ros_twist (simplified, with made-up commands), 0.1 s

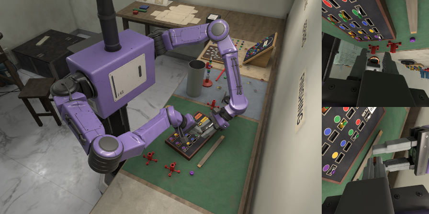R 423 131 131, 40 58 -71, 40 58 71, 5. L 438 152 117, -41 -58 -71, 82 -57 0, 35. Base. Camera 709 -465 930, -47 54 -70, 76 65 -1

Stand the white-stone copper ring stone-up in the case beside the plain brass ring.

right_twist: {linear: {x: 0.000, y: 0.000, z: 0.000}, angular: {x: 0.00, y: 0.00, z: 0.00}}
right_gripper: {position: 0.000}
left_twist: {linear: {x: 0.002, y: 0.002, z: -0.003}, angular: {x: 0.00, y: 0.00, z: 0.00}}
left_gripper: {position: 0.038}
cmd_vel: {linear: {x: 0.000, y: 0.000}, angular: {z: 0.00}}
